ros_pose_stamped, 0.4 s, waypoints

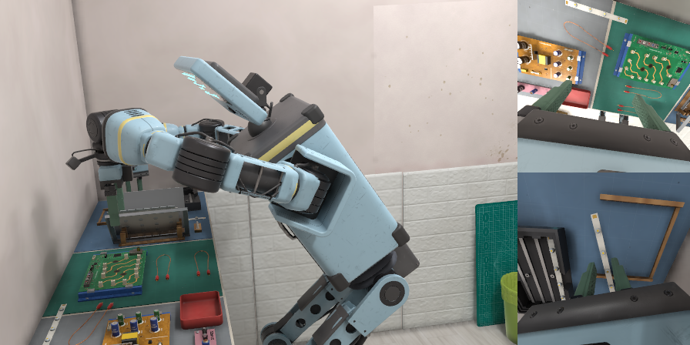R 555 -557 851, 0 0 -100, 95 30 0, 28. L 526 213 1022, 0 0 -100, 0 -100 0, 110. Base. Camera 356 1505 1411, -13 -96 -24, -99 15 -6
right_pose: {position: {x: 0.5548, y: -0.5572, z: 0.8507}, orientation: {x: -0.590, y: -0.807, z: 0.002, w: 0.000}}
right_gripper: {position: 0.0281}
left_pose: {position: {x: 0.5261, y: 0.2127, z: 1.0220}, orientation: {x: -1.000, y: 0.000, z: 0.000, w: 0.000}}
left_gripper: {position: 0.1100}
base: {forward: 0.0000, left: 0.0000, turn_left: 0.000}

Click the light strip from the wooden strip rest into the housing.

right_pose: {position: {x: 0.5572, y: -0.5635, z: 0.8398}, orientation: {x: -0.591, y: -0.807, z: 0.006, w: -0.008}}
right_gripper: {position: 0.0251}
left_pose: {position: {x: 0.5258, y: 0.2126, z: 1.0219}, orientation: {x: -1.000, y: 0.000, z: 0.000, w: 0.000}}
base: {forward: 0.0002, left: -0.0001, turn_left: 0.000}
